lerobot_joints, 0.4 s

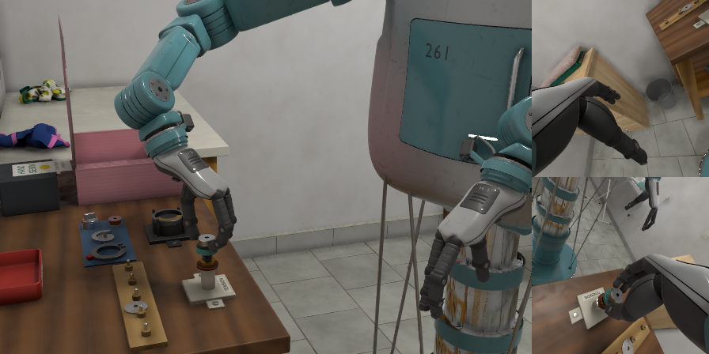R joints 64 54 -83 90 109 -59 -78, 414 -229 893, 0 -1 -100, -17 99 -1, 32, tips 15 23 124, 24 70 125, 6 71 125. L joints -4 25 -47 141 -18 -92 49, 280 119 900, 0 0 -100, -100 0 0, 96, tips 15 12 123, 21 -106 124, 4 -106 125. Torso joints 382. Camera 952 517 1306, -62 -71 -33, -75 66 0
{"right_j1.pos": 63.7, "right_j2.pos": 53.5, "right_j3.pos": -83.1, "right_j4.pos": 89.5, "right_j5.pos": 109.2, "right_j6.pos": -59.4, "right_j7.pos": -77.9, "right_grip.pos": 33, "right_thumb_x.pos": 15.3, "right_thumb_y.pos": 23.4, "right_thumb_z.pos": 124.2, "right_index_x.pos": 24.1, "right_index_y.pos": 69.9, "right_index_z.pos": 125.2, "right_middle_x.pos": 6.1, "right_middle_y.pos": 70.5, "right_middle_z.pos": 124.9, "left_j1.pos": -4.1, "left_j2.pos": 25.4, "left_j3.pos": -47.1, "left_j4.pos": 140.6, "left_j5.pos": -18.5, "left_j6.pos": -92.4, "left_j7.pos": 48.9, "left_grip.pos": 100, "left_thumb_x.pos": 15.2, "left_thumb_y.pos": 12.0, "left_thumb_z.pos": 123.1, "left_index_x.pos": 21.2, "left_index_y.pos": -105.6, "left_index_z.pos": 124.3, "left_middle_x.pos": 4.1, "left_middle_y.pos": -106.2, "left_middle_z.pos": 125.3, "t1.pos": 382.2}

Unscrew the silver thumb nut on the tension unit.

{"right_j1.pos": 60.5, "right_j2.pos": 63.7, "right_j3.pos": -86.3, "right_j4.pos": 108.0, "right_j5.pos": 78.9, "right_j6.pos": -34.1, "right_j7.pos": -19.7, "right_grip.pos": 33, "right_thumb_x.pos": 15.5, "right_thumb_y.pos": 23.5, "right_thumb_z.pos": 124.2, "right_index_x.pos": 24.1, "right_index_y.pos": 70.0, "right_index_z.pos": 125.2, "right_middle_x.pos": 6.1, "right_middle_y.pos": 70.3, "right_middle_z.pos": 124.8, "left_j1.pos": -4.2, "left_j2.pos": 25.4, "left_j3.pos": -47.2, "left_j4.pos": 140.6, "left_j5.pos": -18.6, "left_j6.pos": -92.4, "left_j7.pos": 48.9, "left_grip.pos": 100, "left_thumb_x.pos": 15.2, "left_thumb_y.pos": 12.0, "left_thumb_z.pos": 123.1, "left_index_x.pos": 21.2, "left_index_y.pos": -105.6, "left_index_z.pos": 124.3, "left_middle_x.pos": 4.1, "left_middle_y.pos": -106.2, "left_middle_z.pos": 125.3, "t1.pos": 382.1}
